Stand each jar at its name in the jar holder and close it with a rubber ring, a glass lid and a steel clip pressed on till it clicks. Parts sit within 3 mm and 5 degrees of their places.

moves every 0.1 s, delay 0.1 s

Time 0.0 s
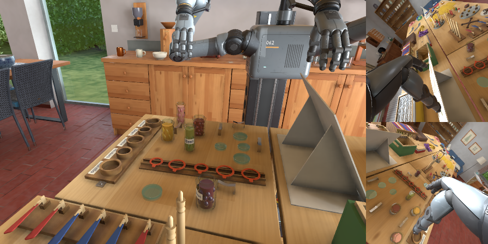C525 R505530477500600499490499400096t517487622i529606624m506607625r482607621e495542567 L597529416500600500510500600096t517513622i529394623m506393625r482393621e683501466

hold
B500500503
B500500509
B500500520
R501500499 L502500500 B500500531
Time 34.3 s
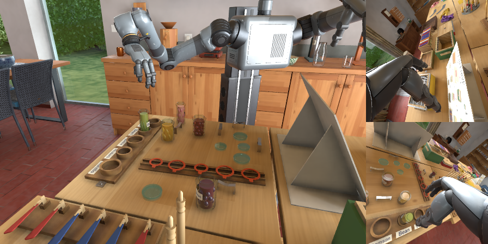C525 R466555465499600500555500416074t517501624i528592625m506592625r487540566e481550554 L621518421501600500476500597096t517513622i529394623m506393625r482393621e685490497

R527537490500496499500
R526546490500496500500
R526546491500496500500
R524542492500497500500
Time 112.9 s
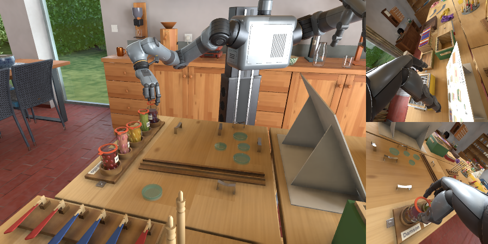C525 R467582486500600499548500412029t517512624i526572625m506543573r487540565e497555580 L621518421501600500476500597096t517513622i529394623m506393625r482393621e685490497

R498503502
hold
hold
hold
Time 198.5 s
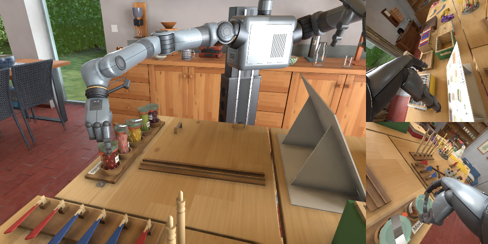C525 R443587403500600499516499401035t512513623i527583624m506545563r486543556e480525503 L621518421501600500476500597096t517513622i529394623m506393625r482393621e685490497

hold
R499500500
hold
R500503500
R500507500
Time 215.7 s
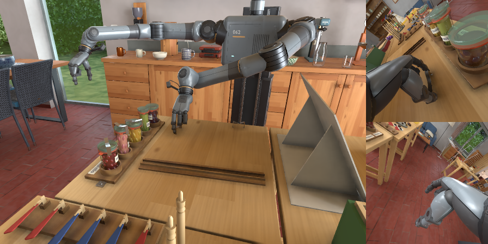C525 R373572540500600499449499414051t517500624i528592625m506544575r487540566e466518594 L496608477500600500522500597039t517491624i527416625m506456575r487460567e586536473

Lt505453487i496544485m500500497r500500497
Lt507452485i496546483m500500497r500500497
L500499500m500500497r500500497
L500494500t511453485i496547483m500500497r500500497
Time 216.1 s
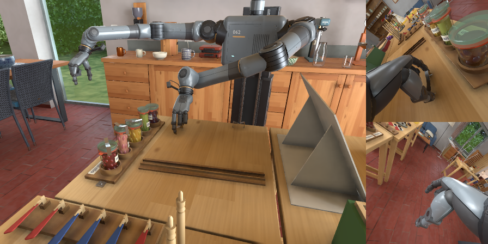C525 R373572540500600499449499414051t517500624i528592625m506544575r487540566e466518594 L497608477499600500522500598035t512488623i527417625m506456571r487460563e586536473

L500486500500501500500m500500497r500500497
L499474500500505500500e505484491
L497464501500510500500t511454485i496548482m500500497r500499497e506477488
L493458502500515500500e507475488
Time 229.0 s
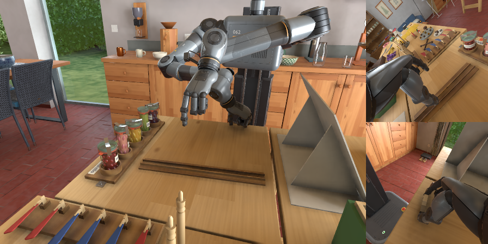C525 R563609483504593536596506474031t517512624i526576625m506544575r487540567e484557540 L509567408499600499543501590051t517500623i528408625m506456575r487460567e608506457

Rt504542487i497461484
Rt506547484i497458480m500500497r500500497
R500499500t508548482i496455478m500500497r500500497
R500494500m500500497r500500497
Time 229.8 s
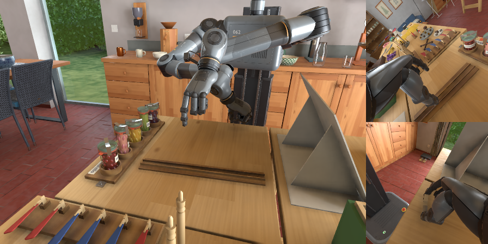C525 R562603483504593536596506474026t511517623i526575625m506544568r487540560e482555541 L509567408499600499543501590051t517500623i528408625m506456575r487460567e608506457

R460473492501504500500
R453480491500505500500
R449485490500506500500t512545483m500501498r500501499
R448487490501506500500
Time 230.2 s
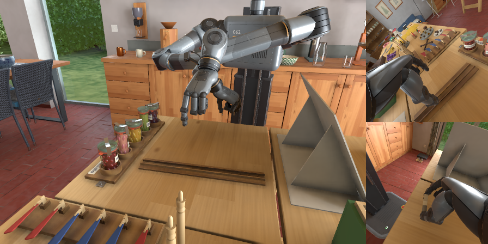C525 R546591480507593536595506468026t513517623i526575625m506544565r487541557e476548545 L509567408499600499543501590051t517500623i528408625m506456575r487460567e608506457

R448487490501506500500
R449488490500507500500
R449488490500507500500
R449488490500507500500e493486506
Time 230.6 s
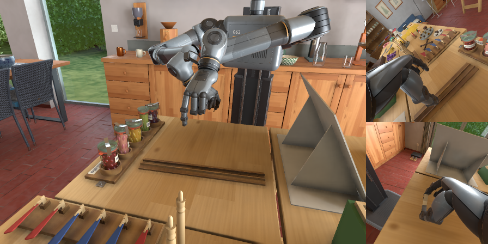C525 R524586476511593535591505459027t514517623i526576625m506545564r487542557e471543552 L509567408499600499543501590051t517500623i528408625m506456575r487460567e608506457

R449487490500507500500e494485504
R448487490500508500500t512546482r500501500
R448488490500507500500
R449488490500507501500
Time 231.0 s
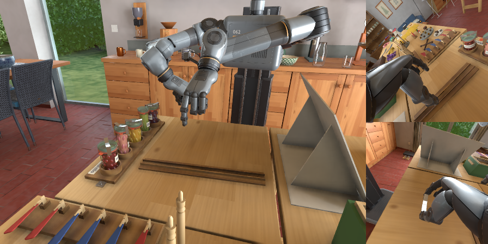C525 R501580472515593534586504449027t515517623i526576625m506545564r486542556e469537554 L509566408499600499543501590051t517500623i528408625m506456575r487460567e608506457

R448487489500507501500
R449487489500506501500
R450488490500505501500
R453491491500504501500
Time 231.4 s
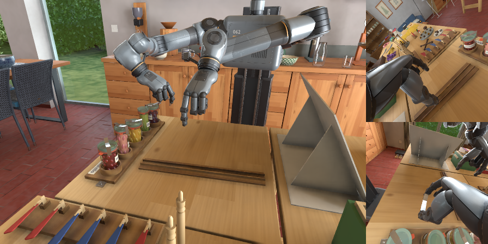C525 R479575468519593532580504440027t517517623i526576625m506545564r486543556e469533550 L509567408499600499543501590051t517500623i528408625m506456575r487460567e608506457

R459496492500504500500
R473504494
R487510497
R495508499
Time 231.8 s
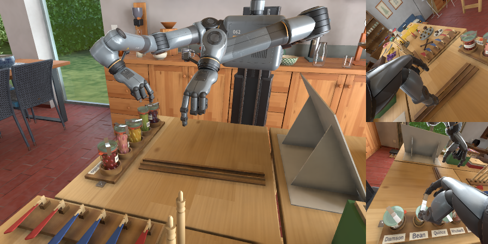C525 R462573465521593531577504436027t517517623i526576625m506545564r486543556e471530541 L509567408499600499543501590051t517500623i528408625m506456575r487460567e608506457

hold
R500499500500500501500
R501499500
hold
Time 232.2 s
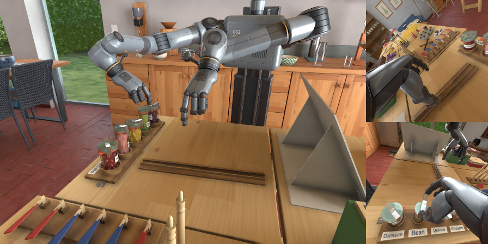C525 R460575465520593531577505436027t517517623i526576625m506545564r486543556e472530540 L509566408499600499543501590051t517500623i528408625m506456575r487460567e608506457

hold
R500500500
Rt507545482
R500501500
R499504501
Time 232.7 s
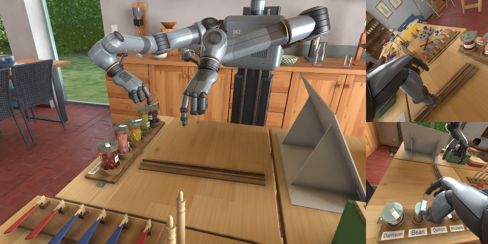C525 R460575465520593531577505436027t516517623i526576625m506545564r486543556e472530540 L509567408499600499543501590051t517500623i528408625m506456575r487460567e608506457

R497508502
R497513501
R499515500
R500513500
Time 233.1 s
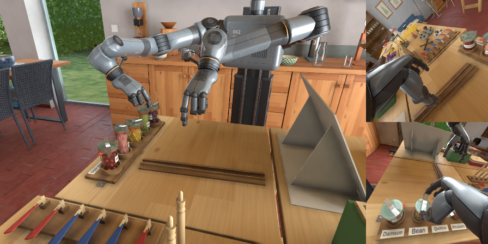C525 R460579465520593531577505436027t515517623i526576625m506545564r486543556e473531539 L509567408499600499543501590051t517500623i528408625m506456575r487460567e608506457

R500509501
R501504500t510544483
hold
hold
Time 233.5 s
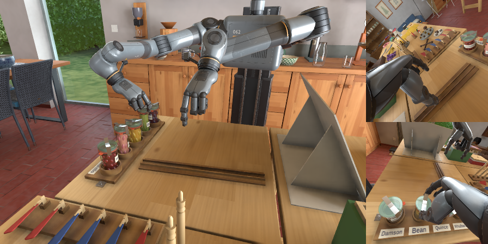C525 R460583465520593531577505436027t516517623i526576625m506545564r486543556e473533539 L509567408499600499543501590051t517500623i528408625m506456575r487460567e608506457

hold
hold
R500499501
hold
R501503502
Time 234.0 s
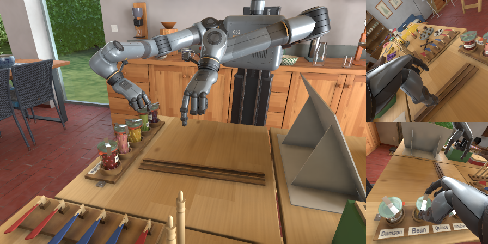C525 R460583465520593531577505436027t517517623i526576625m506545564r486543556e473533539 L509567408499600499543501590051t517500623i528408625m506456575r487460567e608506457

R501507502
R501509502
R501512502
R501514502
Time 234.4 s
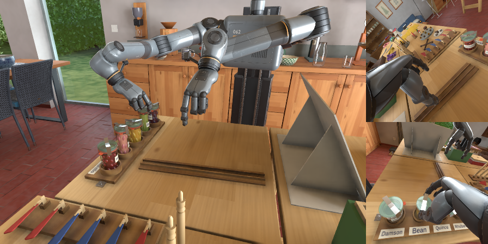C525 R460583466520593531577505436027t518517623i526576625m506545564r486543556e473533540 L510566408499600499543501590051t517500623i528408625m506456575r487460567e608506457

R500515502t504545483i496453479
R500516502e499503503
R501517502
R500517503
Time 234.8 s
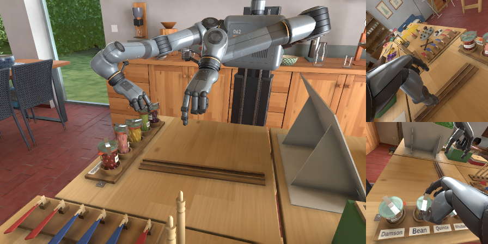C525 R460584466520593530576505436027t516517623i526576624m506545564r486543556e473533540 L510566409499600499543501590051t517500623i528408625m506456575r487460567e608506457

R500517503
hold
hold
R500511502
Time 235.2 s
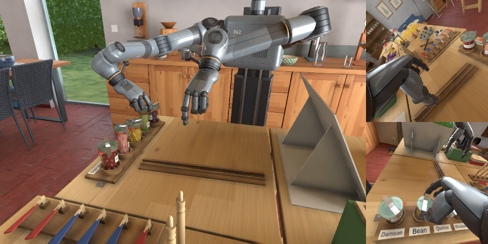C525 R460584466520593530576505436027t514517623i526576624m506545564r486543556e473533540 L510566409499600499543501590051t517500623i528408625m506456575r487460567e608507457

R500505502
R500500501
R501496501
R501496501
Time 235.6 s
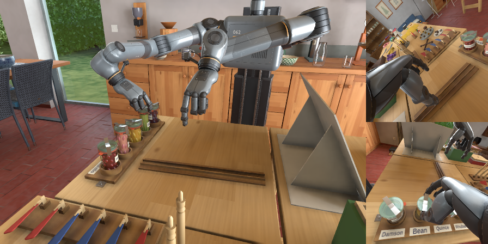C525 R460583466520593531576505436026t512518623i526576624m506545564r486543556e472533540 L509567408499600499543501590051t517500623i528408625m506456575r487460567e608507457

R501496500
R501497500
hold
hold
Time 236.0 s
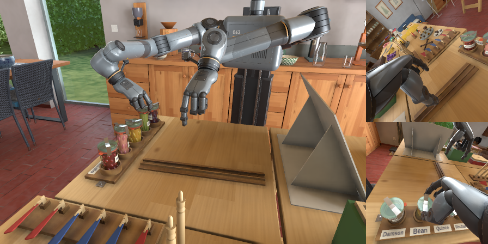C525 R460582466520593531577505436026t511518623i526576624m506545564r486543556e472533541 L509566408499600499543501590051t517500623i528408625m506456575r487460567e608506457

hold
hold
R501497500
R501496500t513544483i496453478
hold
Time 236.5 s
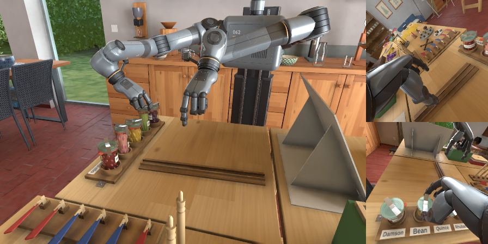C525 R460582466520593531577505436026t511518623i526576624m506545564r486543556e472533541 L509567408499600499543501590051t517500623i528408625m506456575r487460567e608506457

hold
hold
hold
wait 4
R500501500t506524495i498474493
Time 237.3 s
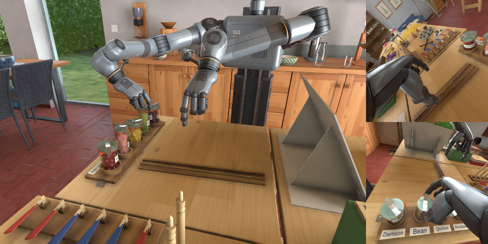C525 R460582466520593531577505436026t512518623i526576624m506545564r486543556e472532541 L509567408499600499543501590051t517500623i528408625m506456575r487460567e608506457

R500504501t499500500i500499500
R500503501t500499500i500501500
Ri500502500
R500499500t501499500i500502500
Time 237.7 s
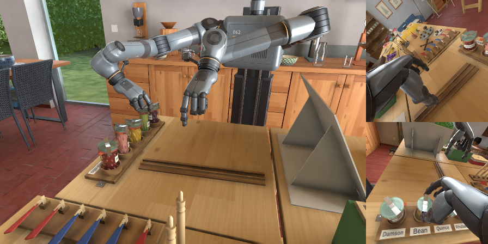C525 R460583466520593531577505436030t511515623i526578625m506545564r486543556e472533541 L509567408499600499543501590051t517500623i528408625m506456575r487460567e608506457

R500498500t501498500i500502500
R500494500t503490500i501508500m500499504r500498504
R500488501t503490500i501510500m500500506r500497506
R500477501t503494500i500506500m500500506r500498507
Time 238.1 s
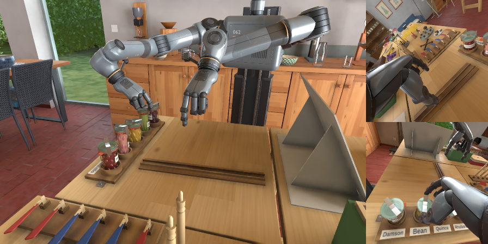C525 R460581466520593531577505436038t514509623i527584625m506544566r487542559e472533541 L509567408499600499543501590051t517500623i528408625m506456575r487460567e608506457

R502467501i500501500m500500506r500499506
R506460502t502500500i500498500m500499505
R512457504r500500502e492484510
R518462507m500500502
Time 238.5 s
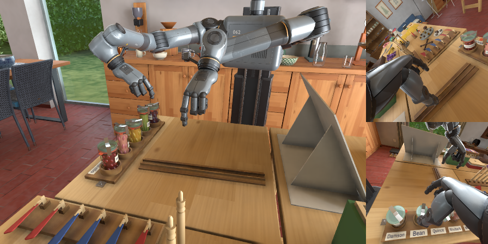C525 R462566467520593531577505436043t516506623i527587625m506544573r487540566e470529543 L509567408499600499543501590051t517500623i528408625m506456575r487460567e608506457

R521470508
R518481507t500501500
R512488504
R506495502
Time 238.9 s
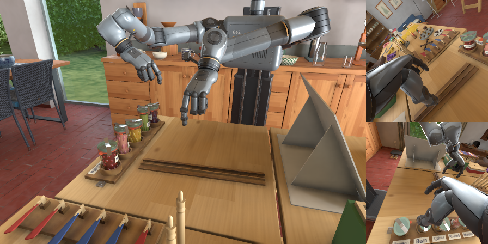C525 R470555469519593531577505436043t517506623i527586625m506544575r487540566e467524550 L509566408499600499543501590051t517500623i528408625m506456575r487460567e608506457

hold
hold
hold
hold
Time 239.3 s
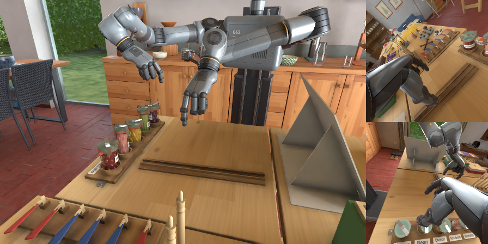C525 R470554470520593531577505436042t517506623i527586625m506544575r487540566e467524550 L509567408499600499543501590051t517500623i528408625m506456575r487460567e608506457

hold
hold
hold
hold
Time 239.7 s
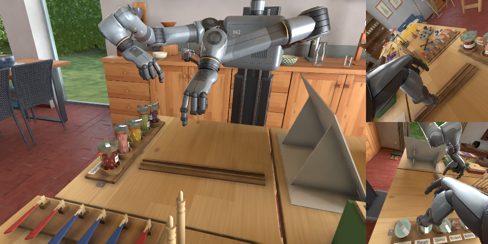C525 R471554470520593531577505436042t517506623i527586625m506544575r487540566e467524550 L509567408499600499543501590051t517500623i528408625m506456575r487460567e608506457

done
